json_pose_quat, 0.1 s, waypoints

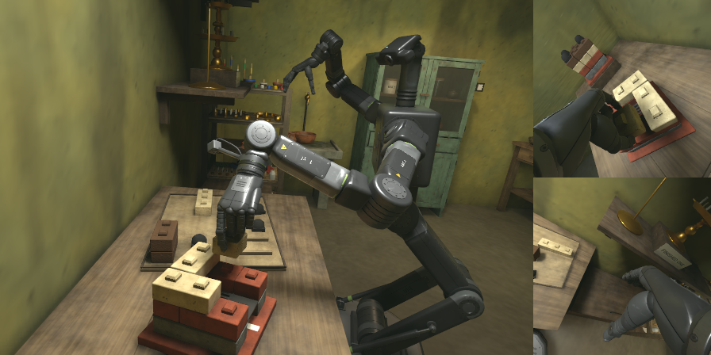R 406 -162 1240, 0 0 -100, 100 0 0, 96, tips 15 -12 123, 21 106 124, 4 106 125, -13 107 122, -28 104 102. L 408 661 974, 0 0 -100, -8 -100 0, 33, tips 15 -14 125, 15 -80 125, 6 -45 63, -10 -43 56, -22 -41 51. Base. Camera 215 1278 1324, 19 -93 -31, -97 -23 8
{"right": {"position": [0.406, -0.162, 1.240], "rotation": [0.000, 0.707, 0.707, -0.001], "gripper": 0.096, "thumb": [0.015, -0.012, 0.123], "index": [0.021, 0.106, 0.124], "middle": [0.004, 0.106, 0.125], "ring": [-0.013, 0.107, 0.122], "little": [-0.028, 0.104, 0.102]}, "left": {"position": [0.408, 0.661, 0.974], "rotation": [0.000, 0.999, -0.042, -0.001], "gripper": 0.033, "thumb": [0.015, -0.014, 0.125], "index": [0.015, -0.080, 0.125], "middle": [0.006, -0.045, 0.063], "ring": [-0.010, -0.043, 0.056], "little": [-0.022, -0.041, 0.051]}, "base": [0.000, 0.000, 0.000]}

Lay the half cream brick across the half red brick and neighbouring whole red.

{"right": {"position": [0.406, -0.163, 1.241], "rotation": [-0.001, 0.707, 0.707, -0.001]}, "left": {"position": [0.407, 0.660, 0.975], "rotation": [-0.002, 0.999, -0.043, -0.001], "gripper": 0.018, "thumb": [0.018, -0.040, 0.120], "index": [0.017, -0.055, 0.120], "middle": [0.007, -0.045, 0.063], "little": [-0.021, -0.041, 0.051]}}
